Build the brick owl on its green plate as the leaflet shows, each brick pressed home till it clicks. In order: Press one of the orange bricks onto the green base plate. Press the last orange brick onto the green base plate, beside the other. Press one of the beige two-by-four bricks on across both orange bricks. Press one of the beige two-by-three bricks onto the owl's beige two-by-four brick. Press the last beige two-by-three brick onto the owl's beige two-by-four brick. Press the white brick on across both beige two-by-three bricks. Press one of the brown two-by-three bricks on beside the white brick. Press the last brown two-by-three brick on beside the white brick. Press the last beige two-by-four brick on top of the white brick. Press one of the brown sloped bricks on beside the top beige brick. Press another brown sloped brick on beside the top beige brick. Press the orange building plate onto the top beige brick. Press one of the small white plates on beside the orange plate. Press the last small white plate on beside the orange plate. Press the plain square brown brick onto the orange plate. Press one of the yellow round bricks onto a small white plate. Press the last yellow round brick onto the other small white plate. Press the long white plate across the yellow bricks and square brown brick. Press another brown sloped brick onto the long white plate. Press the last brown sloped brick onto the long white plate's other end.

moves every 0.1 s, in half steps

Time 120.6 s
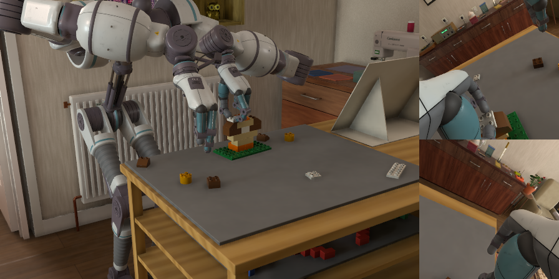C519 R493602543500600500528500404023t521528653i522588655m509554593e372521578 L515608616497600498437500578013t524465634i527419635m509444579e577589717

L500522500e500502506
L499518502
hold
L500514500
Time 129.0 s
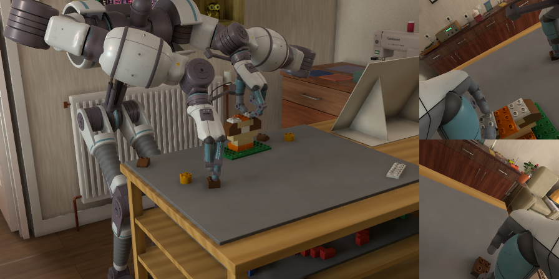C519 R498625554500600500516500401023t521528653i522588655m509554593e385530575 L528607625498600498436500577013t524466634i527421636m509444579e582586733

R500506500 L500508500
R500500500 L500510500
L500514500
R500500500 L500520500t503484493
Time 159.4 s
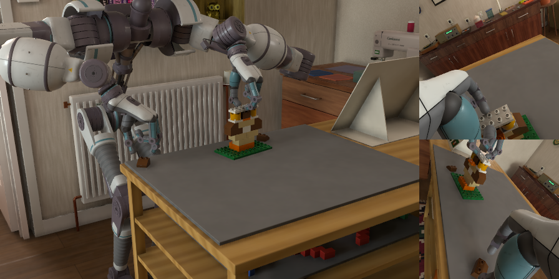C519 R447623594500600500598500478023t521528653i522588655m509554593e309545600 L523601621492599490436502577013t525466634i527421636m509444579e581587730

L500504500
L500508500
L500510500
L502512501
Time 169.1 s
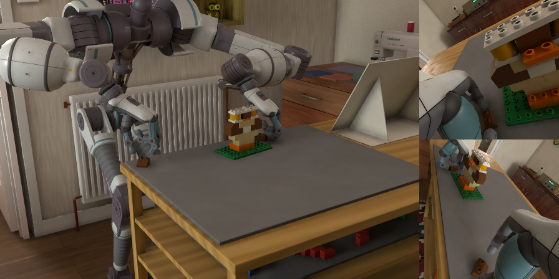C519 R447623594500600500598500478023t521528653i522588655m509554593e309545600 L540634646500600500417500555021t524471633i525413635m509446593e583590757

L500504500t500490500i501510500
L500502500t500499500i500501500
L500500500t501496498i501503498m500500497
L500496500t501491496i502508495m500501496
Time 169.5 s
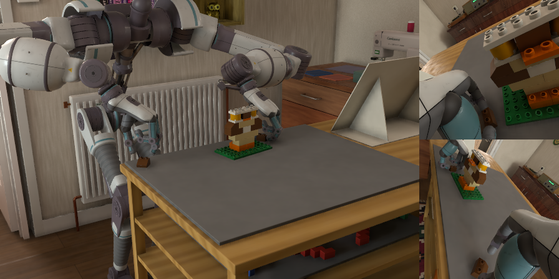C519 R447623594500600500598500478023t521528653i522588655m509554593e309545600 L540634646500600500417500555015t524467633i526417635m509446592e583591757

L500484500t501487495i502512494e504486493
L498466499t501489496m500500496
L498436499500504500500t501488496i502514495m500500496
L498410499500508500500m500500496
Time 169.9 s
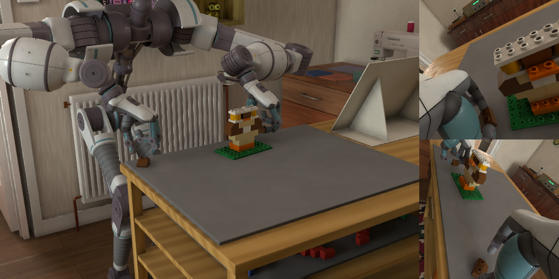C519 R447623594500600500598500478023t521528653i522588655m509554593e309545600 L540624646500600500418500557012t525464632i526418634m509446586e584587755

L500388497498512499500m500500496e513448488
L495382493500516500500m500500496e514444483
L481386476500518500500e511452460
L464400456500520500500t501487495m500499497e503464426
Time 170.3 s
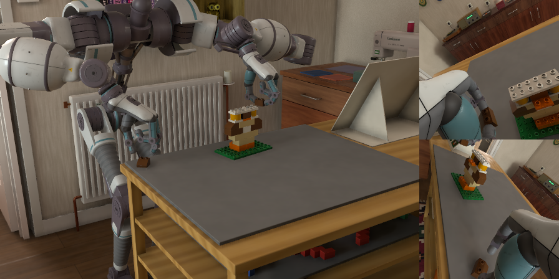C519 R447623594500600500598500478023t522528653i522588655m509554593e309545600 L537601643500600499425501566012t525465633i526418635m509446582e587577751

L447424430500520500500e496476398
L433450415500518500500e488480383
L427470410498518499500m500499498e483464385
L427488413498518499500e480468395
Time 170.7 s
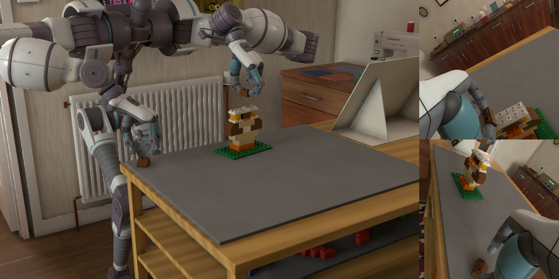C519 R447623594500600500598500478023t521528653i522588655m509554593e309545600 L524591626501600499435501576013t525464633i526418635m509445579e585571728

L441510428498512499500e479492418
L458532448497508500500e479516448
L480538474e487520478
L495532493
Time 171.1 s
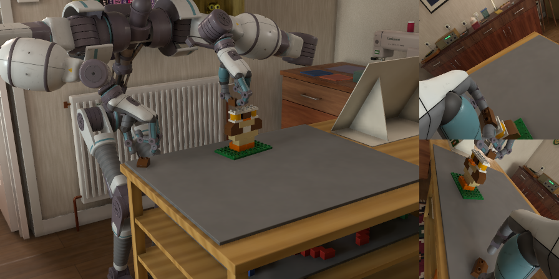C519 R447623594500600500598500478023t521528653i522588655m509554593e309545600 L516596616501600499438502579013t525464633i526418635m509445579e581571715

L502520501
L502508501
hold
L500502500
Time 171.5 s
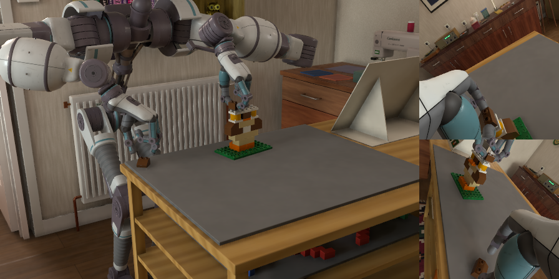C519 R447623594500600500598500478023t521528653i522588655m509554593e309546600 L516598616501600498438502579013t525464633i526418635m509445579e581573716

hold
hold
R500502500 L500502500502500501500
R500504500 L500504500
R500504500 L500506500503500500500
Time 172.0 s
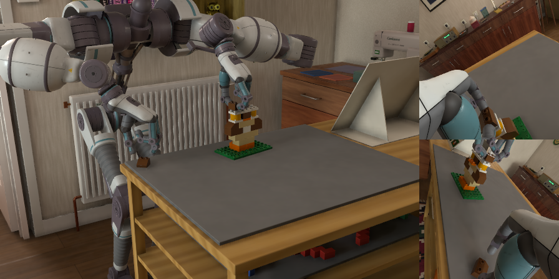C519 R447624594500600500598500478023t521528653i522588655m509554593e309546600 L516599616500600498438502579013t525464633i526418635m509445579e581573716

R500504500 L502506501
R500506500 L500506500
R500506500 L500508500
R500504500 L500510500
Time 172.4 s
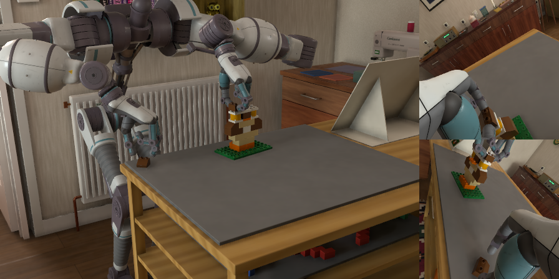C519 R447625594500600500598500478023t521528653i522588655m509554593e309546600 L516599616501600499438501579013t524464632i526418635m509445579e581574716

R500504500 L500514500
R500504500500502500500 L500516500
L500520500
R501506498 L502520501
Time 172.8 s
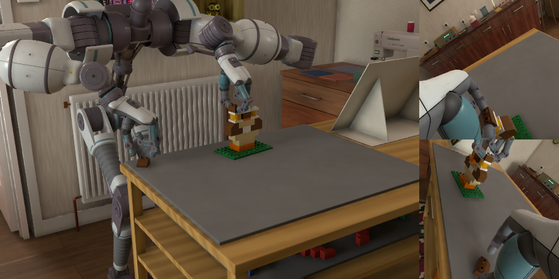C519 R447625594500600500597500477023t521528653i522588655m509554593e309546600 L516601616501600499438501579013t524465632i526418635m509445579e581574716

R501510498 L502522501
R501518498e503498497
R501522498e504498495
R501522498e505500494 L500508500
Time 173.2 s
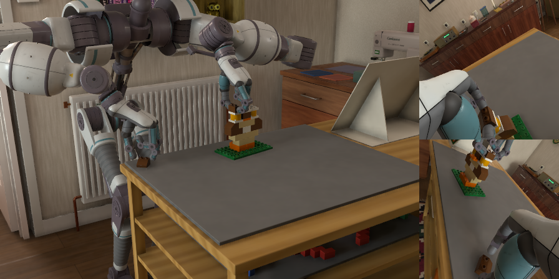C519 R447628594500600500597500477023t521528653i522588655m509554593e310546599 L516601616501600499438502579013t524465632i526418634m509445579e580575717

R501516498 L500500500
R501508498 L500500500
L500500500
hold
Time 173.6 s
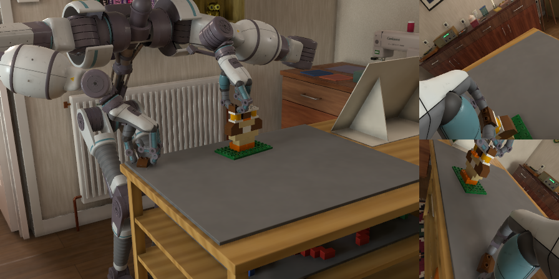C519 R447631594500600500597500477023t521528653i522588655m509554593e311546599 L516601617501600499438501579013t524465633i526418635m509445579e581575716

hold
R498502499t500503500i500497500 Lt500493498i501507498
Rt500506500i501493500 L500500500t500500499i500501500
Rt500509500i501490500 Lt500501500i500499500
Rt500501500i500498500 L500500500t500501500
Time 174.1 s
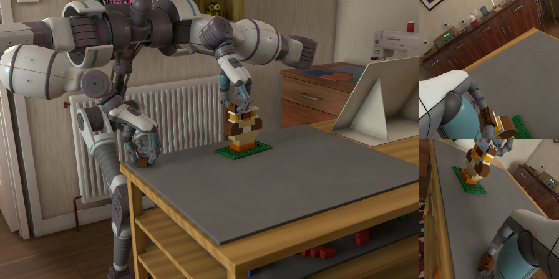C519 R447631594500600500597500477016t522533653i523583655m509554593e310547599 L516601617501600499438501579014t524466633i526418635m509445579e580575716

Rt501508498i501492498m500500498 L500496500t500501500i500499500
R500496500t501517495i502483494m500499496 L500488500t500502500i500499500
R500484500t502524493i504477492 L500476500t500505500i499495499m500500501
R500464500m500500496 L505462497t500507502i499494500m500501507
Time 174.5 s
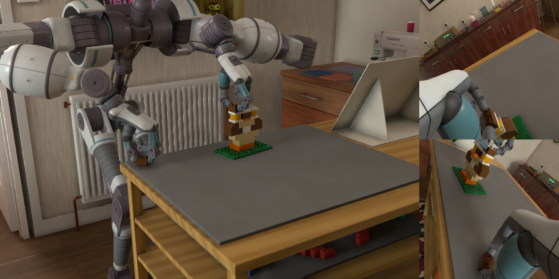C519 R447629594500600500597500477012t521534652i523580654m509554590e310546599 L516599617501600499438501579018t524468633i526415635m509445579e581573716

R503432503500504500500t503523493i504478493m500500496 L530444487t500505500e506464500
R510406506500508500500m500500496 L560432473500496500500t500502500i500498501m500500507e512456510
R534396516500514500500m500500496 L594442462499492502500m500500507e513464522
R560404523500522500500m500500496 L614462454499490502500m500500507e510478522
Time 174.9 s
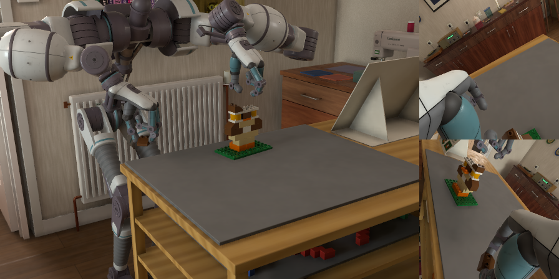C519 R450612595501600500596499472012t521535652i524580654m509554585e311542599 L527586612501600499436501577025t524473633i525411635m509445587e582566717

R586426532500526500500e594434444 L627478449500490500500e508484518
R602446538500526500500m500500496e623428435 L628482447500490500500e506486511
R609460542500526500500e644428437 L628482447500490500500e503486505
R611464543500526500500e654434445 L624484449498490499500e501488498
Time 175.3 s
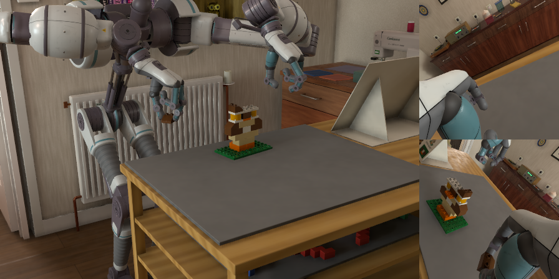C519 R470599603500600500589500454012t521535652i524581654m509554581e334528587 L553582601499600501431499572024t524473633i525411635m509446592e583563719

R612466545500526500500m500501498e660436456 L610488455498492499500e500490494
R612468545500524500500e661440470 L591496462497494497500e498494493
R612466545498524499500e662442484 L562506474497496497500
R609466545498526499500e661448497 L534514485
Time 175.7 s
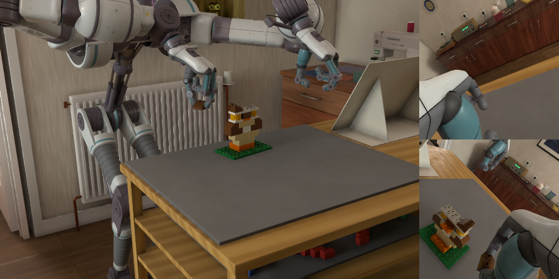C519 R493592612499600500579501439013t521535652i524581654m509555579e368515580 L573580593499600501428499569024t524473633i525411635m509446592e583561718

R609466545498526499500e657450509 L515512495
R609470545498526499500e653456519
R612476545498524499500e651464528 L499502502
R608488543500522500500e643478531
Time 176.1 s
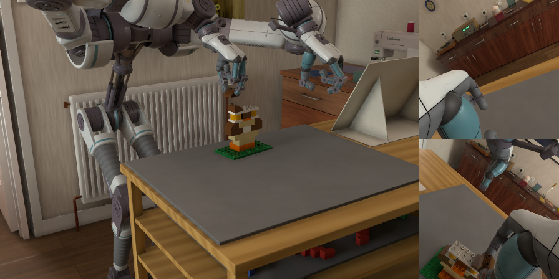C519 R517586621500600500566500425013t521535652i524581654m509555579e401506584 L575582592500600500428500569024t524473633i525411635m509446592e583562718

R585518534500516500500e614500525
R555546522498508499500e579518513
R525550508e541526501
R506536502500500497500e515518498
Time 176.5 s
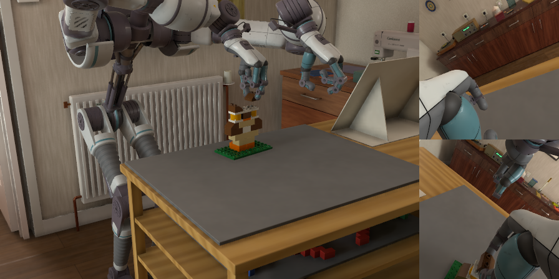C519 R530592627499600500560500420013t521535652i524581654m509555579e419508587 L575582592500600500428500569024t524473633i525411635m509446592e583562718

R498520499
R498508499
hold
Rt504523494m500501500
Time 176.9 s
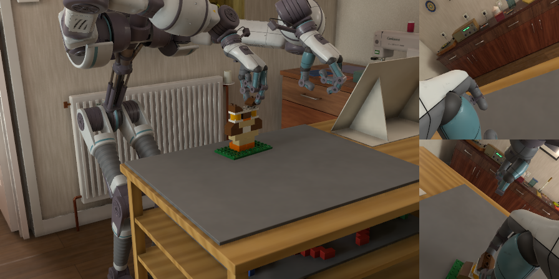C519 R530595627500600500560500420013t521535652i524581654m509555579e419509587 L574582592500600500428500569024t524473633i525411635m509446592e583562718

hold
hold
hold
R499500502500502500500
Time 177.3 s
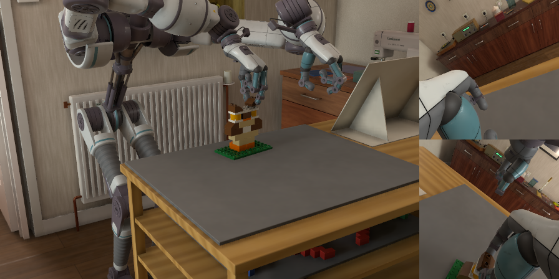C519 R530595626500600500560500420013t522535653i524581654m509556579e419509587 L574582592500600500428500569024t524473633i525411635m509446592e583562718

R499502502500504503500
R500504500500504503500
R500504497
R498504499500502500500
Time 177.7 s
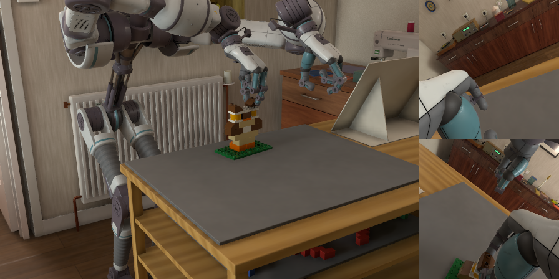C519 R530596626499600500558500419013t522535653i524581654m509556579e420509587 L574582592500600500428500569024t524473633i525411635m509446592e583562718

R498506499
R500508500
R500508500
R500512500
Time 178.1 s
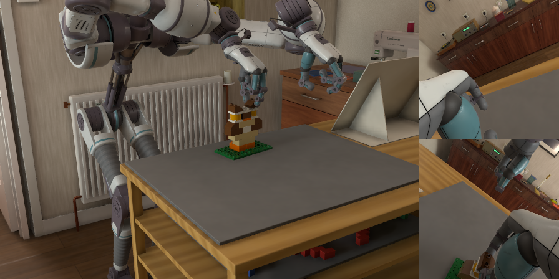C519 R529597626499600500558500418013t522535653i524581654m509556579e421510587 L574582592500600500428500569024t524473633i525411635m509446592e583562718

R500516500
R500522500
R500524500
R500522500
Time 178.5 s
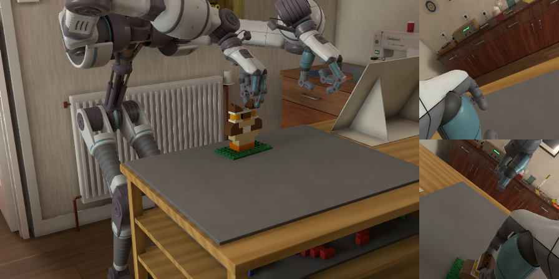C519 R529598626500600500558500418013t522535653i524581654m509556579e421511587 L574582592500600500428500569024t524473633i525411635m509446592e583562718

Rt502522493
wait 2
R500510500t501511497i501488497
R500502500t500500501i500500501e502492504
R500502500i500501500
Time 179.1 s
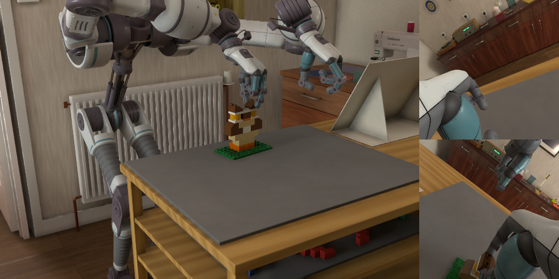C519 R530598626500600500558500418013t522535652i524581654m509556579e421510587 L574582592500600500428500569024t524473633i525411635m509446592e583562718

R500500500t501500500
R500498500t500500499i500501499
R500490500
R500478500t500495500i499504500m500500501
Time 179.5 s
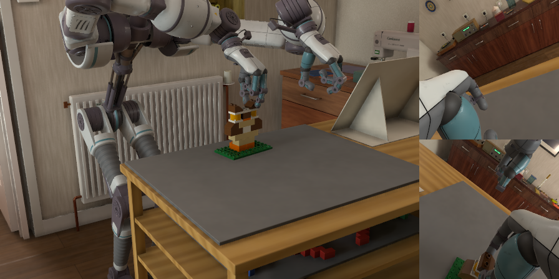C519 R530597626499600500558500418017t522533653i524583654m509556579e421510587 L574582592500600500428500569024t524473633i525411635m509446592e583562718

R496466499t500492500i499507500m500499506
R478452486500504500500m500500507
R457444470500510500500t500496500i499504500m500500507e446468498
R433450452500520500500m500500507e426468494
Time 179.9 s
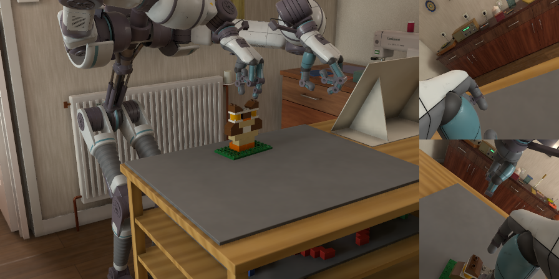C519 R525588624500600500555500417027t521525653i523590654m509556585e414505587 L575582592500600500428500569024t524473633i525411635m509446592e583562718

R415464442500528500500m500499506e418480490
R409474437500530500500m500499505e413490488
R412478437500528500500m500500502e413494491
R422486443500524500500m500500502e422498493
